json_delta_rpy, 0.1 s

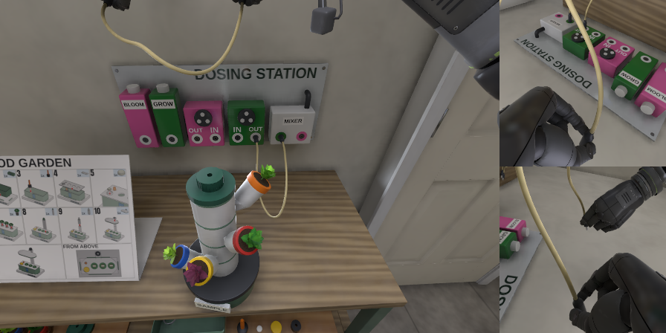R 642 14 541, 87 21 -43, -12 97 23, 2, tips 15 35 124, 16 59 125, 7 45 62, -10 43 56, -22 42 50. L 631 255 540, 77 47 -43, -20 82 54, 2, tips 15 -35 124, 16 -59 125, 7 -45 63, -10 -43 56, -22 -42 51. Base. Head 0 33. Camera 123 1 550, 79 0 -61, 0 -100 0

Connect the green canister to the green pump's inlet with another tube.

{"right": {"position": {"x": 3.5, "y": 2.7, "z": -18.6}, "rotation": {"roll": 0.0, "pitch": 0.6, "yaw": 0.0}, "grip": 0.00}, "left": {"position": {"x": 4.4, "y": -2.5, "z": -18.6}, "rotation": {"roll": 1.2, "pitch": 0.6, "yaw": 0.5}, "grip": 0.00}}
